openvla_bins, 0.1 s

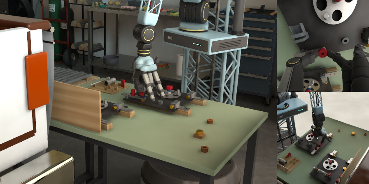R 21 -4 1914, -2 95 31, 65 25 -72, 24, tips 0 -25 176, 30 107 171, 0 22 178, -30 103 173. Base. Camera 674, 2 -95 -32

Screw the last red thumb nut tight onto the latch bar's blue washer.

127 128 129 127 165 141 15 128 128 128 128 128 128 128 128 128 128 128 128 128 128 128
